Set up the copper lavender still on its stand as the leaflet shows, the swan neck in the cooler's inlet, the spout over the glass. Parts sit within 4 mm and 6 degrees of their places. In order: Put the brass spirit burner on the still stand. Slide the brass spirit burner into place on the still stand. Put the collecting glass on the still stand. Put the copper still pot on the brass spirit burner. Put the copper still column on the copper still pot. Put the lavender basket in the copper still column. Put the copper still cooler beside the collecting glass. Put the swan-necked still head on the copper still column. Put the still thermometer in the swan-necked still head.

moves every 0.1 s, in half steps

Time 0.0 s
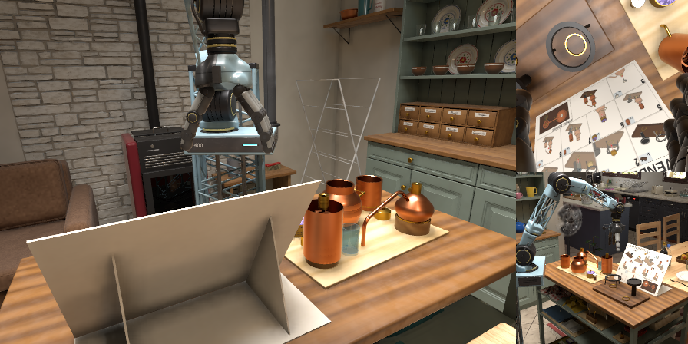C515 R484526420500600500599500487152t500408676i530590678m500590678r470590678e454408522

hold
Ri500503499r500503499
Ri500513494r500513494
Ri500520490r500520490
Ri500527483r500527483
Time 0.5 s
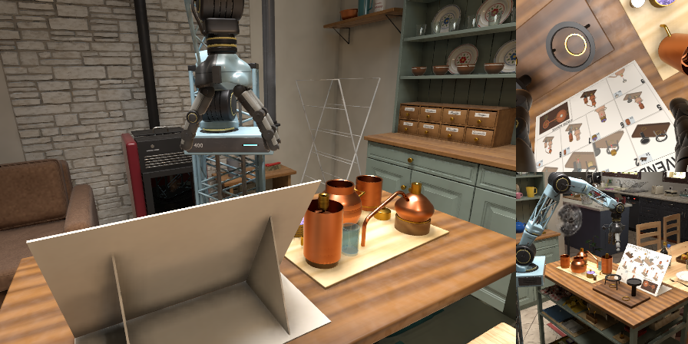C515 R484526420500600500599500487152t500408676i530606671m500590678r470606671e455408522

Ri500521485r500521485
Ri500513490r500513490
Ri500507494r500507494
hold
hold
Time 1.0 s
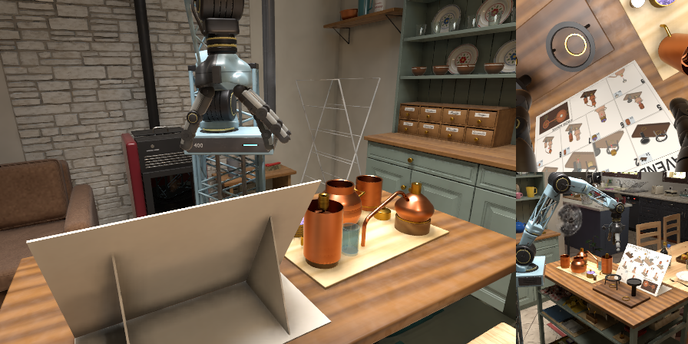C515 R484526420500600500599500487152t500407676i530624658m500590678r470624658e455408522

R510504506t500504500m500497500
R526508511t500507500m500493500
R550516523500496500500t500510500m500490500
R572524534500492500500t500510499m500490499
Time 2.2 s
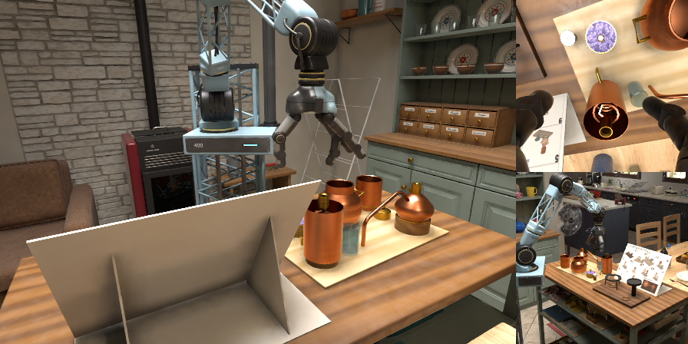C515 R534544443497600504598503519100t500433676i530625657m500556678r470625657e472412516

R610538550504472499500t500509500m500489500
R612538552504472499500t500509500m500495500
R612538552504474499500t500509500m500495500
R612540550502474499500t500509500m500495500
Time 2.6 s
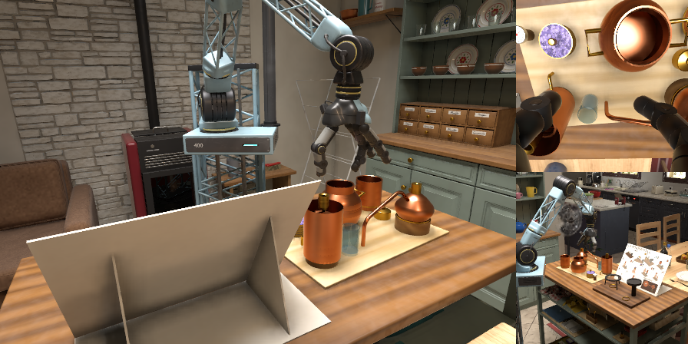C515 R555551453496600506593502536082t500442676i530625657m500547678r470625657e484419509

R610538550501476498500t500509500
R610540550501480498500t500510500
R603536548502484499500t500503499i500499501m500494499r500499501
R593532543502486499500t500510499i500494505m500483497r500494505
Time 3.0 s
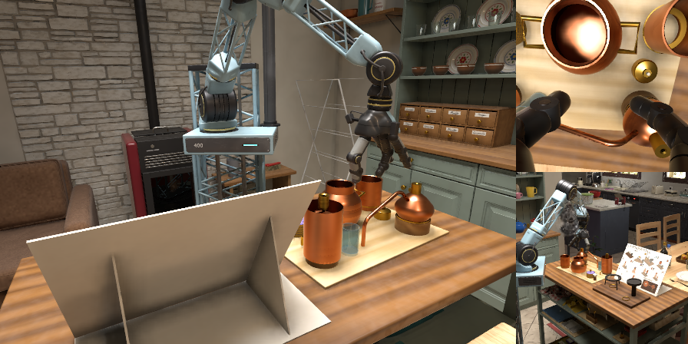C515 R581561465494600507585501552066t500452676i530625657m500542678r470625657e498427504

R574524533501490498500t500502500i500500501m500501500r500500501
R550518523t500502500
R527510515
R512502505
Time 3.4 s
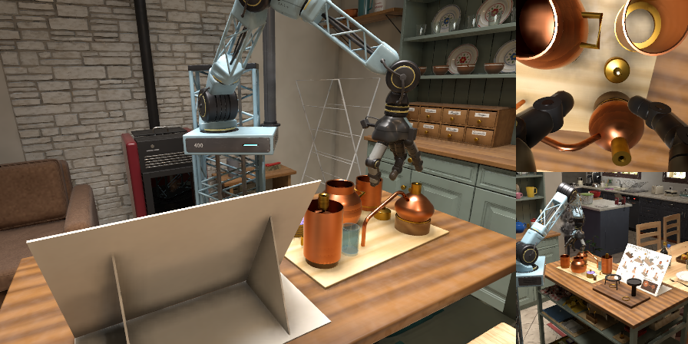C515 R592565471495600507583500556062t500456676i530624658m500541678r470624658e506432503

Ri500501499r500501499
hold
R498500501
hold
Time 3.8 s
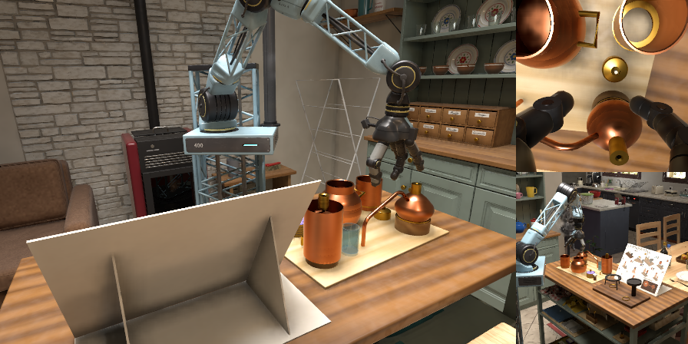C515 R593565471495600507583500556063t500456676i530624657m500542678r470624657e506432503

R501504502
R504520505
R506540513502502499500
R510560520503506497500
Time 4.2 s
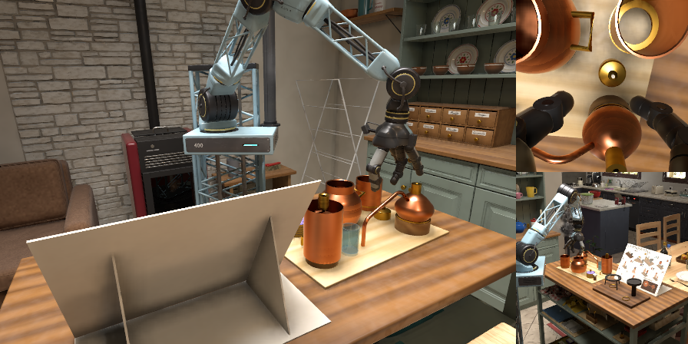C515 R594571473496600508584499555063t500456676i530624657m500542678r470624657e508434502

R512570521503510495500
R510562520501508496500
R508544514
R504520507
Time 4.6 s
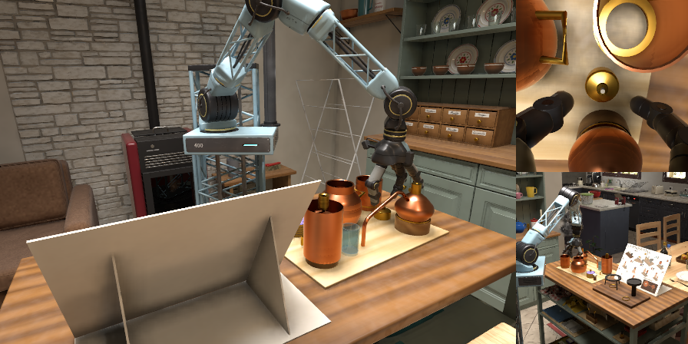C515 R596582476498600509586497551063t500456676i530624657m500542678r470624657e512439499

hold
hold
hold
hold
R500502500
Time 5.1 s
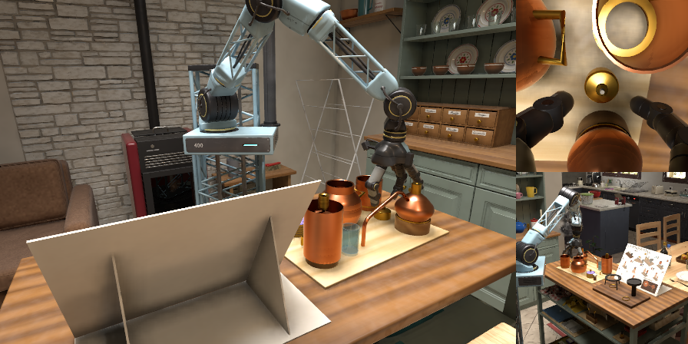C515 R596583476498600509586497551063t500456676i530624657m500542678r470624657e512439499

R499516502
R499532502
R499546504
R499550504t500501500m500499500
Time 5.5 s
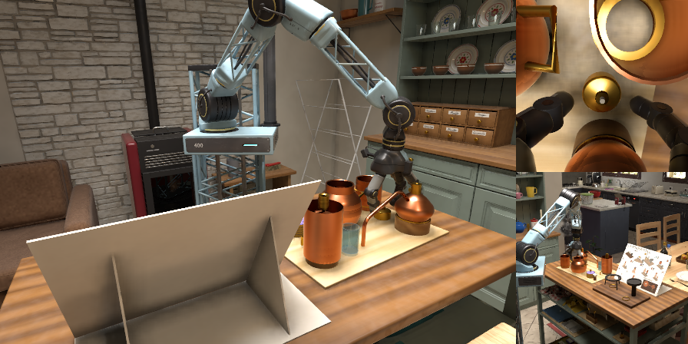C515 R596590477498600509586497551063t500456676i530624657m500542678r470624657e515442497

R499542504t500502500i500500501m500497500r500500501
R499526504t500506499i500496504m500491499r500496504
R499512502t500501500i500500501m500499500r500500501
Ri500501499r500501499
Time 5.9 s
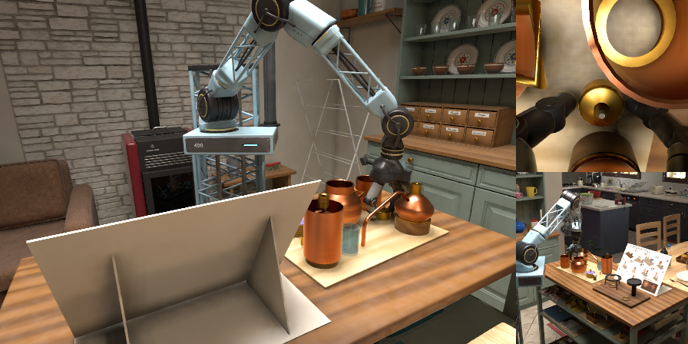C515 R596595478498600509586497551056t500458675i530624658m500538677r470624658e517446496

R500500500t500499501
Rt500501500m500498500
Rt500505500m500494500
Rt500508500m500491500
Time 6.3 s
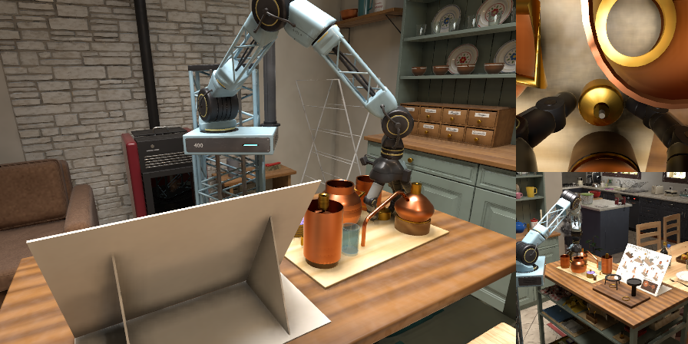C515 R596595478498600509586497551055t500459676i530622660m500537678r470622660e517446496

Rt500511500m500490500
Rt500502500i500502498m500497500r500502498
Rt500505499i500500499m500492498r500500499
Rt500509498i500496503m500486496r500496503
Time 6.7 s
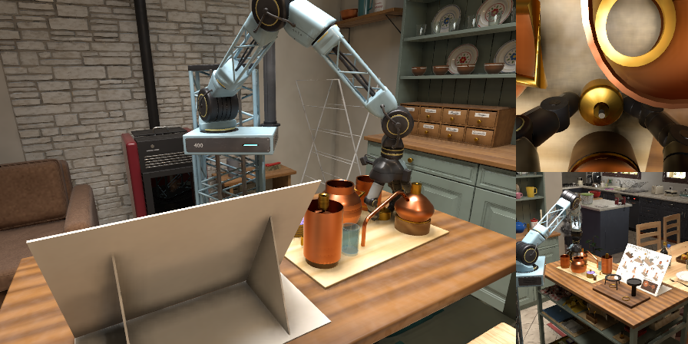C515 R596595478498600509586497551045t500463676i530619662m500532678r470619662e517446496

Rt500511497i500494505m500484495r500494505
R500498500t500513497i500494504m500482495r500494504
R500490500i500496503r500496503
R499478498i500496503r500496503
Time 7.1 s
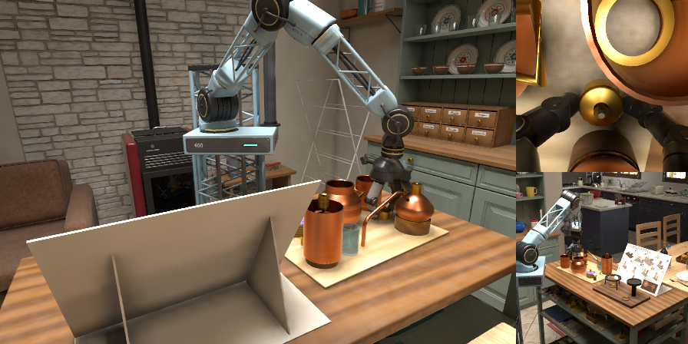C515 R596594477498600509586497551043t500464676i530612668m500531677r470612668e517445496

R499464498i500494504r500494504
R499454498i500497502r500497502
R499456498502500499500
R500464500i500499500r500499500
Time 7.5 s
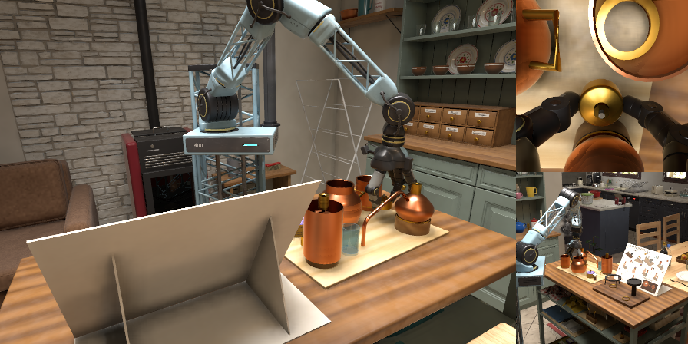C515 R596586477499600509586497551043t500464676i530607671m500531677r470607671e514441498

R498482501
R500494500i500498501r500498501
Ri500495503r500495503
hold
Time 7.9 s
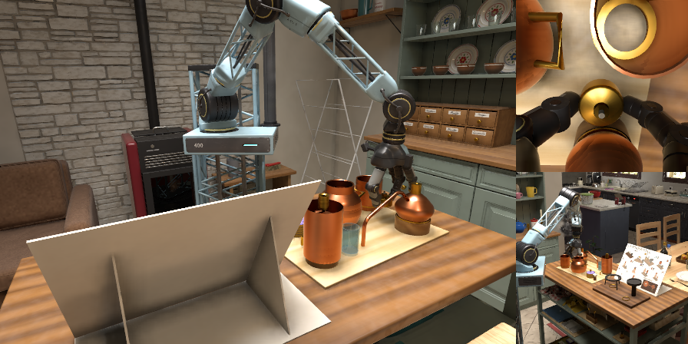C515 R596584477498600510586496551043t500464676i530603673m500531677r470603673e513440498

R500496500
R498480501
R496462499
R490436501
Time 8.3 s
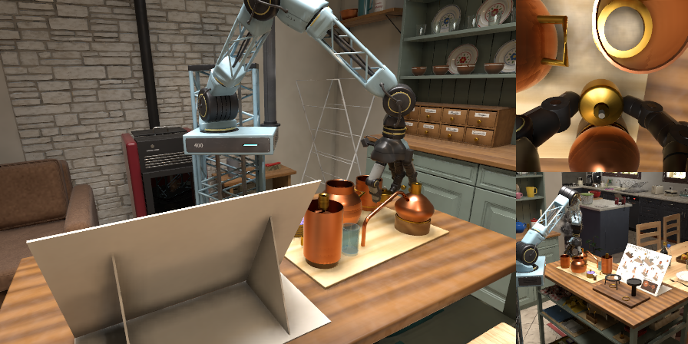C515 R596580477499600510586496551043t500464676i530601674m500531677r470601674e511438500

R480418502498500501500
R463410502498502499500
R445414503
R426426502
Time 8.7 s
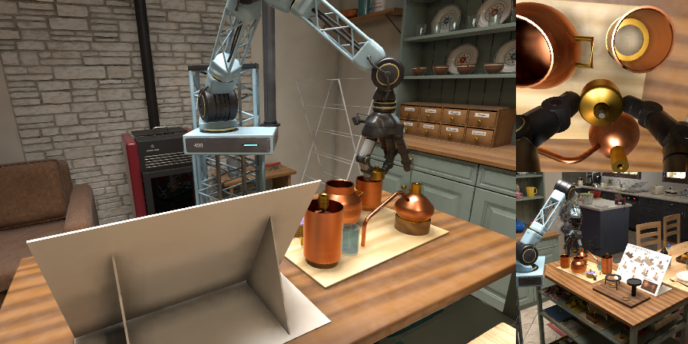C515 R587561477500600508586496550043t500464676i530601674m500531677r470601674e501426507

R409442502498502501500
R393462503
R381476504498502501500
R376492501498502501500
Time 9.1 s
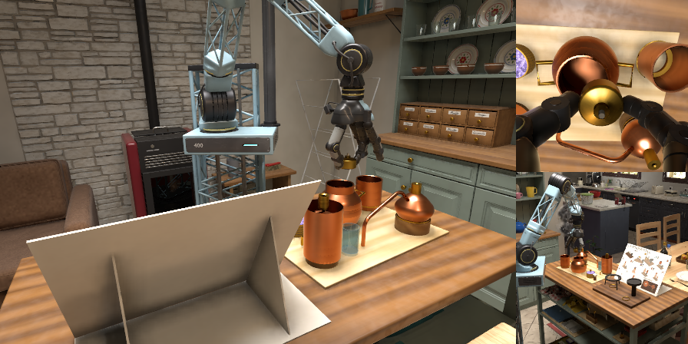C515 R564553478501600506587497549043t500464676i530601674m500531677r470601674e485414517

R375502500498502499500
R376512495498502499500
R376520489498502501500
R379526484498502501500
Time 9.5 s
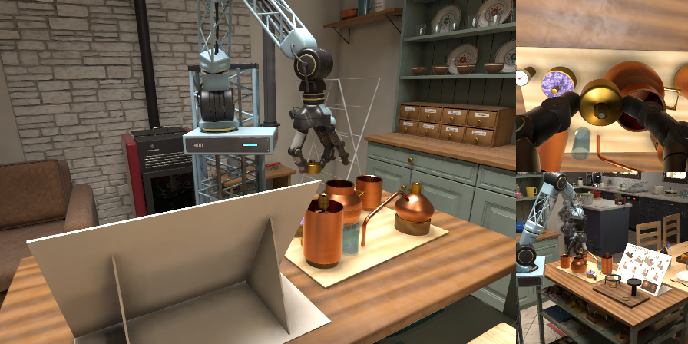C515 R537557476502600504587496548043t500464676i530601674m500531677r470601674e472407525

R381528481496504501500
R381532477
R383534475498502499500
R384538470498502499500
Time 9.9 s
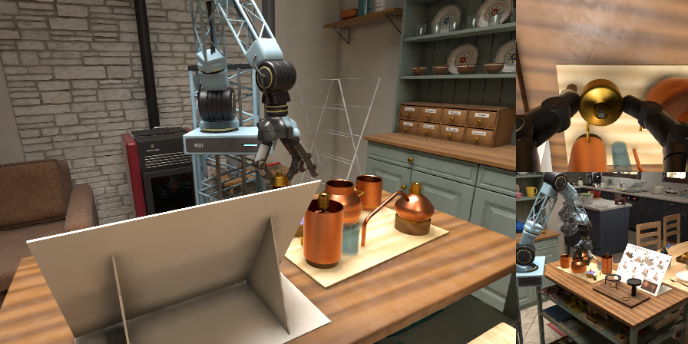C515 R513564470503600502588496547043t500464676i530601674m500531677r470601674e462406526

R386538470496502499500
R389540469496502501500
R389542467496502501500
R388544465496502499500
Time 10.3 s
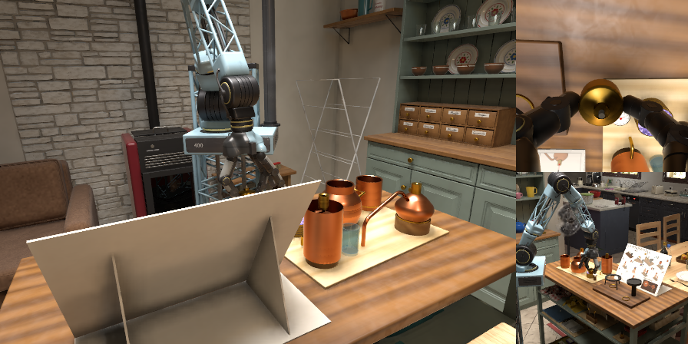C515 R489573463504600499589497546043t500464676i530601674m500531677r470601674e452409522

R390546464496502499500
R392546462
R396546463498502501500
R405542464
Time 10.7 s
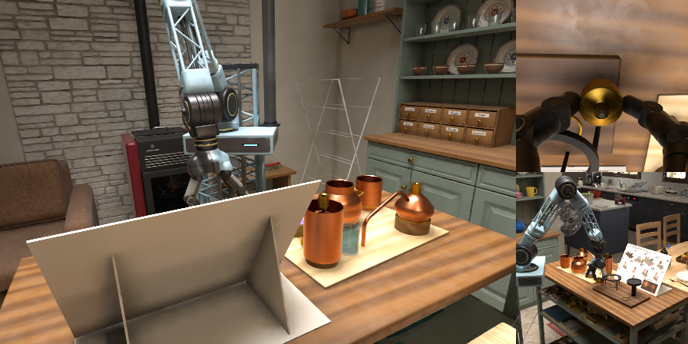C515 R469582456505600498589496545043t500464676i530601674m500531677r470601674e439415514

R421536468496502501500
R442526477
R463516485
R481506493
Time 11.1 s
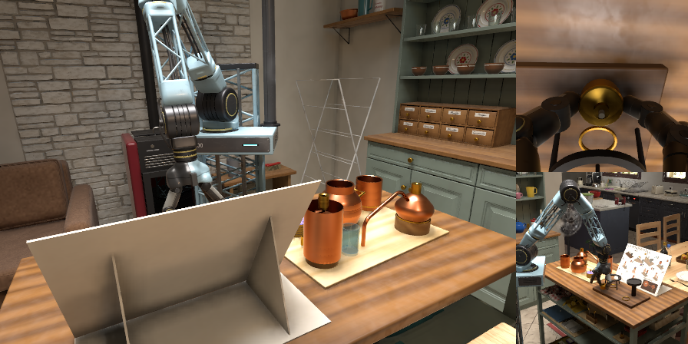C515 R455588451505600497590497544043t500464676i530601674m500531677r470601674e431420510

hold
hold
hold
R505502488
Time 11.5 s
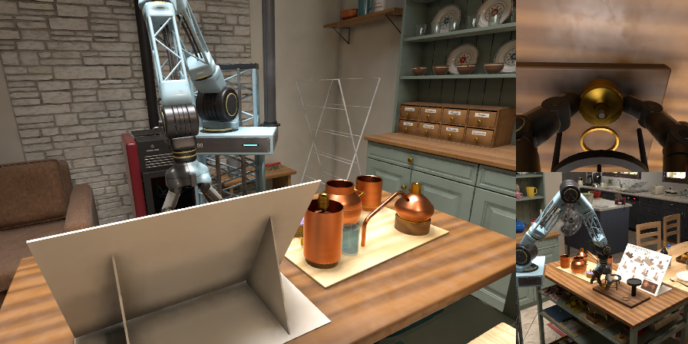C515 R455588450505600497590497544043t500464676i530601674m500531677r470601674e431420510

R512504476500498500500
R518506468500496500500
R518504468499496498500
R513504473
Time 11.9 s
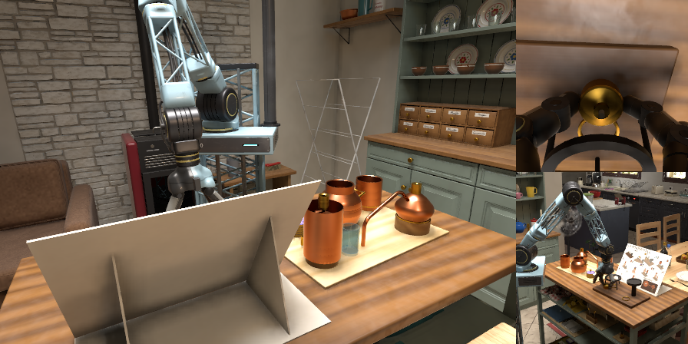C515 R458589444505600497589497546043t500464676i530601674m500531677r470601674e432423506

R509504481
R507504488
R506506492
hold
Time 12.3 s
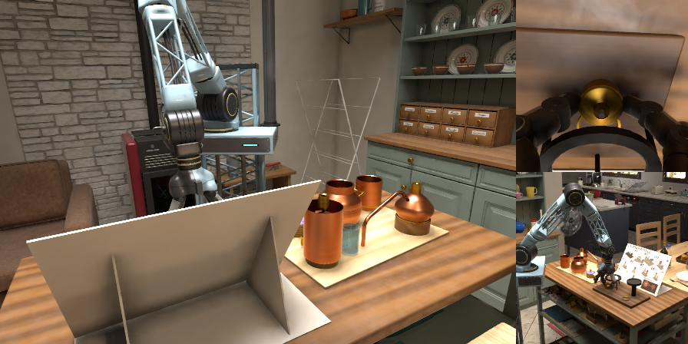C515 R460591441505600497589497546043t500464676i530601674m500531677r470601674e432425503

R499502498
hold
hold
Rt500509498m500487497
R501500502t500503499m500496499
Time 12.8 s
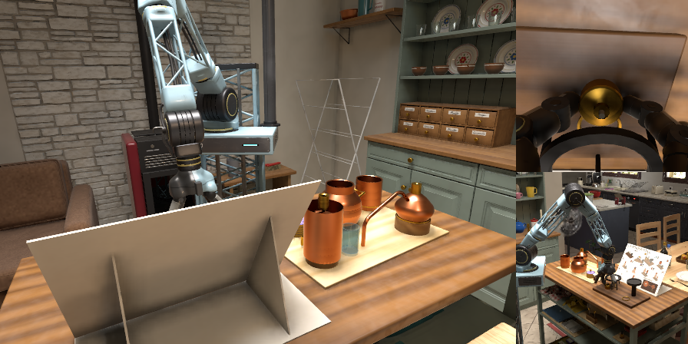C515 R460591441505600497589497546043t500464676i530601674m500531678r470601674e432425503

Rt500499500m500501500
hold
Rt500499500
Rt500499500m500501500
Rt500497500m500502500
Rt500495500m500504500
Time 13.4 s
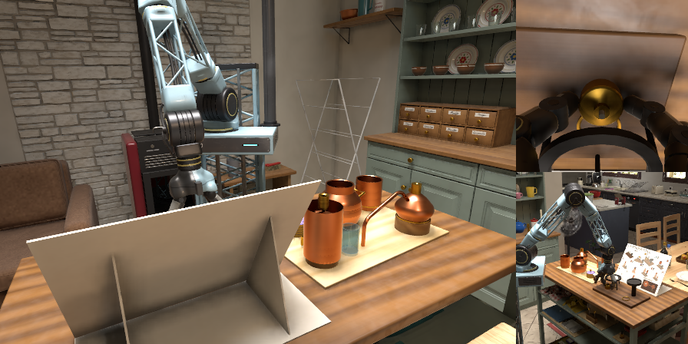C515 R460591441505600497589497546050t500461676i530601674m500534678r470601674e432425503

Rt500496500i500502499r500502499
Rt500499500i500512492m500503500r500512492
R498500501498500499500i500514491r500514491
R494500510481500493500i500513491r500513491
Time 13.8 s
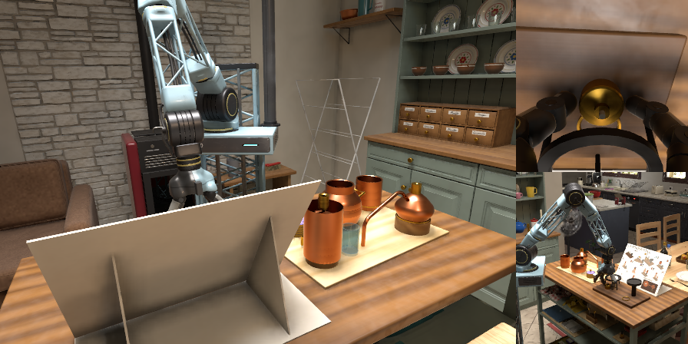C515 R460591441506600495589497546055t500459676i530613667m500538678r470613667e432425503

R489502520465502487500t500501500i500514489m500499500r500514489e478476539
R487500527458502483500t500505500m500495500e480476539
R489500526459502480500t500508500m500492500e491482527
R492502523459502480500t500510500m500490500e489494513
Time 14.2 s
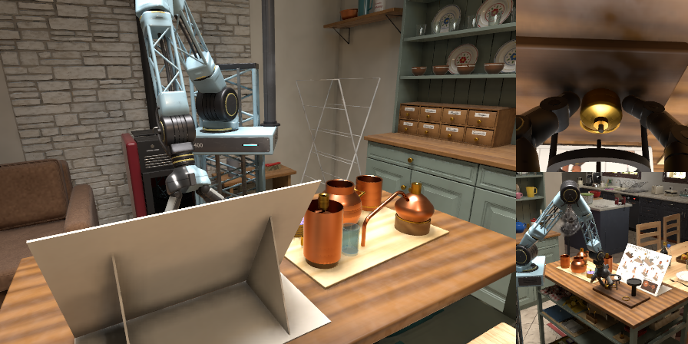C515 R458591446518593467589499545044t500464676i530624658m500532678r470624658e429420510

R489504522457502481500t500504500m500499500e464510504
R484504523457502481500t500503499i500499500m500495499r500499500e432528496
R487502520465502485500t500508498i500496503m500487497r500496503e436532493
Rt500501500i500501499m500499500r500501499e463520494
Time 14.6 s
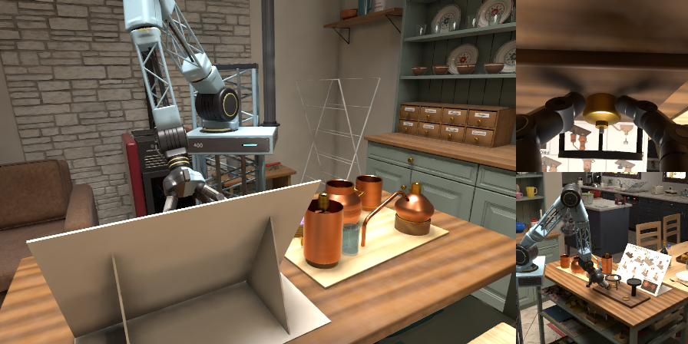C515 R455592449527578444590500544028t500471675i530622659m500522676r470622659e419424510

R501500498t500503501m500500501
R506500490t500500501m500500501
R508500485t500505499i500495504m500490498r500495504
R510500483t500502500i500500499m500501500r500500499
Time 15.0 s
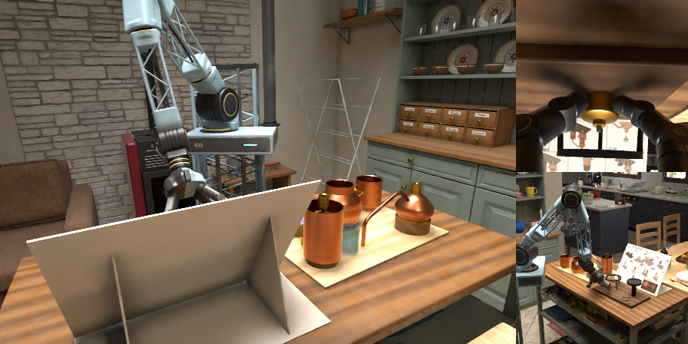C515 R457591447528578444590500544025t500473675i530622659m500520677r470622659e419425509

R510500483t500502500i500501500m500499500r500501500
R508500483t500503499i500496504m500498499r500496504
R508500483t500502500i500495504m500497500r500495504
R510500483i500492506r500492506
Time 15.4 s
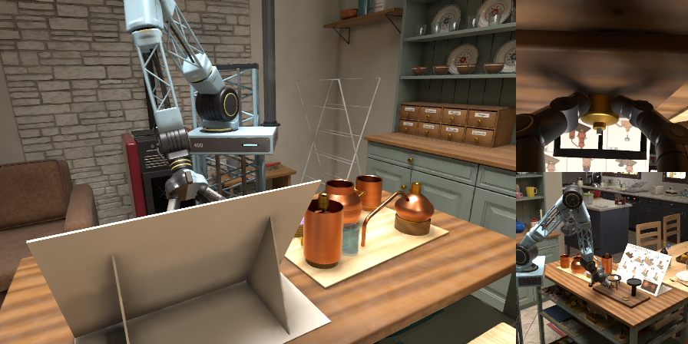C515 R459592443528578444590500544022t500475675i530618662m500520677r470618662e420426507

R510500483t500501500i500494504r500494504
R508498483t500502500i500494505m500498500r500494505
R508498483t500501500m500501500
R508500483i500498501r500498501
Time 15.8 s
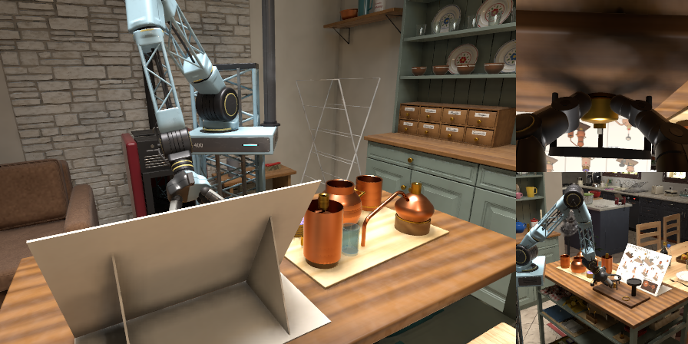C515 R461591440528578444590500544021t500476675i530612667m500520677r470612667e422426506

R510500483i500501499m500500501r500501499
R508500483t500499500i500504497m500502500r500504497
R507500488i500505496m500499500r500505496
R503500495t500498501i500511491m500503501r500511491
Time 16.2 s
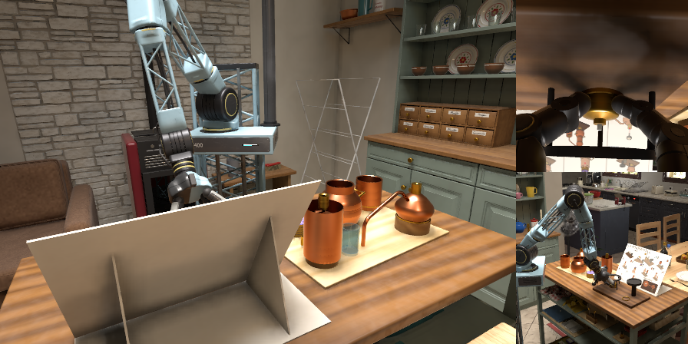C515 R462591437528578444590500544023t500475675i530616664m500521677r470616664e423427505

Rt500498501m500504501
Rt500498501m500505501
Rt500499500m500505501
R496500507502500501500
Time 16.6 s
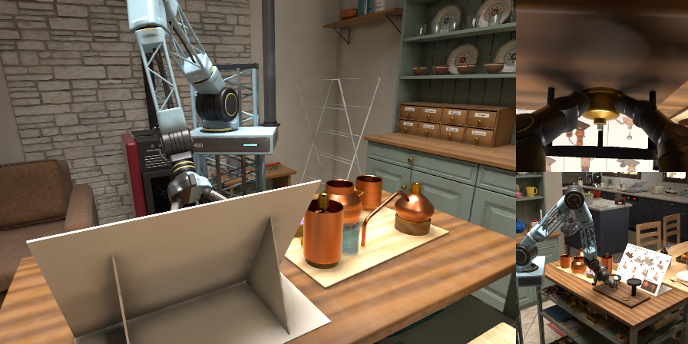C515 R462592437528578444590500544029t500473676i530624657m500526678r470624657e423427505

R489496522507500502500
R483486536517500508500m500499500
R479474545529500515500
R482462540536500519500
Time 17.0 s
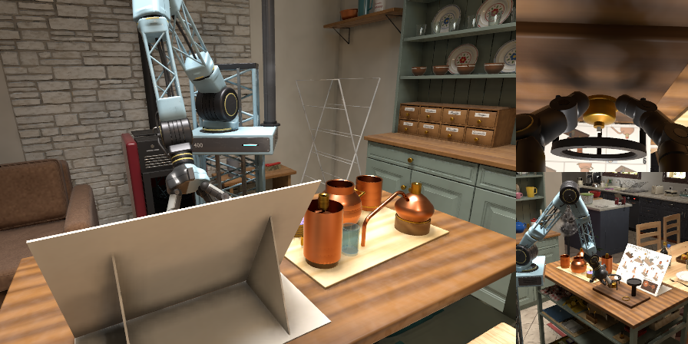C515 R458588445522587456589500545029t500473676i530624657m500526678r470624657e426420511

R486454531538500518500m500499500
R488450522538500518500
R492450517531502514500
R504452515521502509500t500498500m500502500
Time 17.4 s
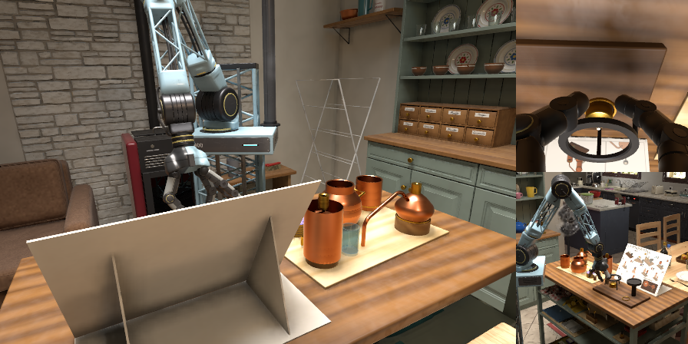C515 R456578450511597477590500544029t500473676i530624657m500525678r470624657e430412522

R522450521511506503500t500494500m500505500
R543446527506510500500t500491500m500508500
R574446535508518498500t500489500m500510500
R598450539510526497500t500490500m500510500
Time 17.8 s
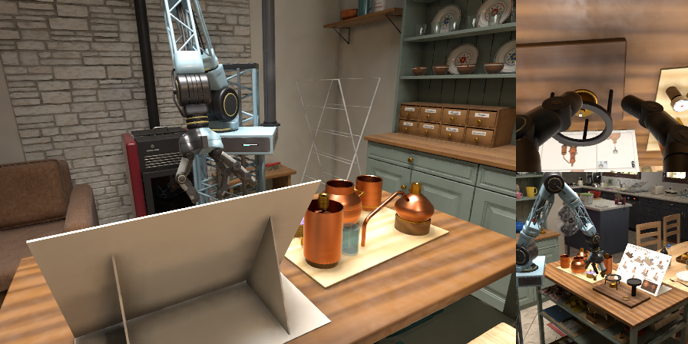C515 R467567457509598481594498534047t500464676i530624657m500534678r470624657e437406532

R608458538510532497500
R608466536510532497500
R601476526510532497500
R595484513510532497500
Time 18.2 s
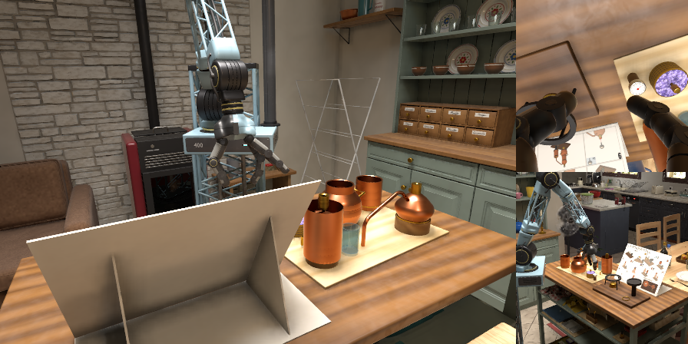C515 R489560464506599486599495510057t500459676i530624657m500539678r470624657e453401538

R592490503510530497500
R591496491508530498500
R586502482508530498500
R588506473508532498500
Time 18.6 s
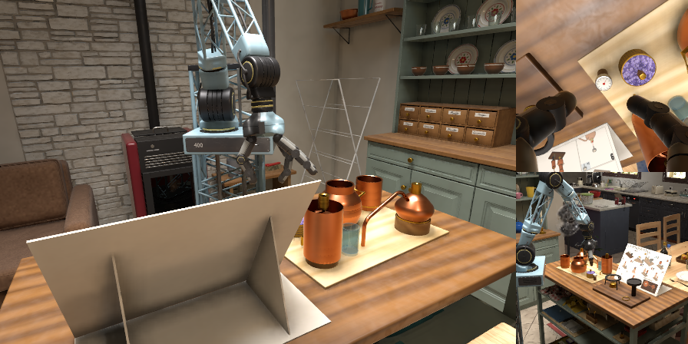C515 R508560462504599490599495487057t500459676i530624657m500539678r470624657e462403533

R593512462508534498500
R599516452508536498500
R602522440508538500500
R603526432506540500500
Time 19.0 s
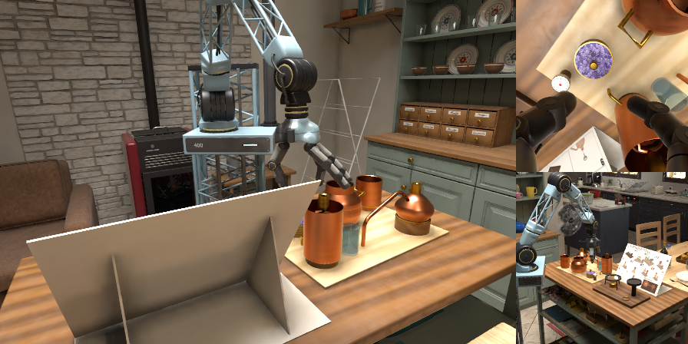C515 R530563451502600496591496460057t500459676i530624657m500539678r470624657e474410519

R603530423506538500500
R600534420506534500500
R587532424504528501500
R573528434501520502500
